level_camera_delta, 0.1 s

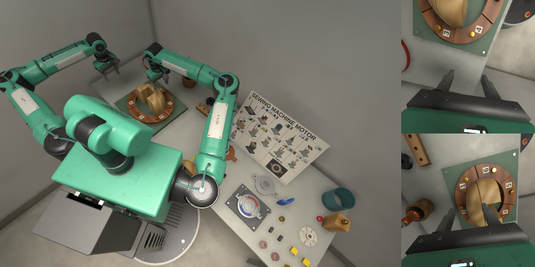R -178 834 738, 0 100 0, -74 0 -67, 65. L -454 844 804, 0 100 -1, -62 0 -79, 65. Base. Camera 1015, 4 88 47, 100 -4 0

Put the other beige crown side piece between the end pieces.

R502497496501500500500 L502496496500500500500 B465479451
